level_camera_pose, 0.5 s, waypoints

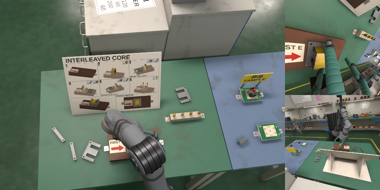R 77 1237 388, 43 90 5, 34 -22 91, 98. Base. Camera 2088, 5 89 45, 100 -5 0
R519809347543590505534478591098 B500500500

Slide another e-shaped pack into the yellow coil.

R519809347543590505534478591111
